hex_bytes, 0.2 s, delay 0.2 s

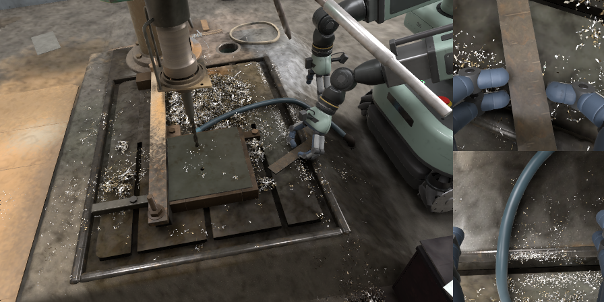R 240 667 896, 0 100 0, 15 0 -99, 126, tips 0 -75 146, 12 74 147, -12 74 147. L 148 724 686, -51 81 -29, -44 5 90, 32, tips 0 24 129, 12 -25 130, -12 -25 130. Camera 730, -6 71 70, 100 9 0

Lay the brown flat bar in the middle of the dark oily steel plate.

800800800800800800000800800800800800800800800800800800800800800800C558008277FD8008258008007CD802
